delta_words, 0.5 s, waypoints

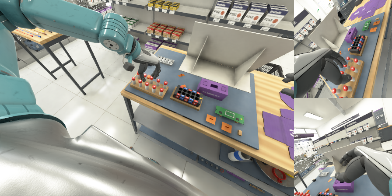R 403 218 197, -72 36 60, 56 -21 80, 34, tips 15 22 124, 24 71 126, 6 71 125. L 9 327 339, 0 100 0, -87 -1 -49, 34, tips 15 -22 124, 24 -71 125, 7 -71 125. Base. Camera 478, 0 82 57, 100 0 0

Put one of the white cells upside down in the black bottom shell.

R left 56 down 23 away 13 tipaway 18 ccw 9 tipleft 1 open 1t500499500i500500499m500500500 L right 59 down 44 near 7 cw 7 open 1t500500500i500500500m500500500 B500500500
